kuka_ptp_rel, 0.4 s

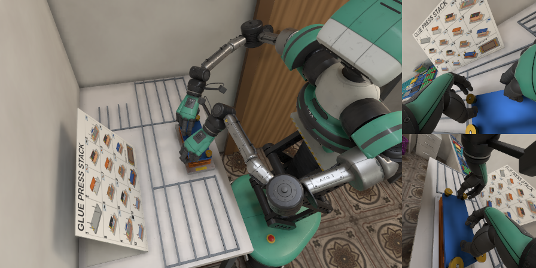R joints 42 69 -50 112 88 -46 -26, 464 -199 75, 6 9 -99, 56 82 11, 37, tips 15 21 124, 23 73 126, 6 73 125, -10 40 66, -22 39 60. L joints 74 8 -86 92 32 -99 99, 485 -69 81, 0 -1 -100, -94 -34 0, 36, tips 15 -21 124, 24 -73 125, 6 -72 125, -10 -40 66, -21 -39 59. Torso joints 263. Base. Camera 654 490 948, -20 -59 -78, -97 25 6

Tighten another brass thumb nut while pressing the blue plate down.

R: PTP_REL {A1 -0.06, A2 0.07, A3 0.03, A4 -0.03, A5 0.13, A6 0.04, A7 -0.15}
R: GRIP(35.1)
L: PTP_REL {A1 0.00, A2 -0.04, A3 0.03, A4 -0.19, A5 -0.02, A6 0.10, A7 -0.11}
L: GRIP(34.4)
L: SET_thumb({thumb_x -0.2, thumb_y -1.9, thumb_z 0.0})
L: SET_index({index_x -1.1, index_y 2.4, index_z 0.1})
L: SET_middle({middle_x 1.0, middle_y 1.1, middle_z 0.0})
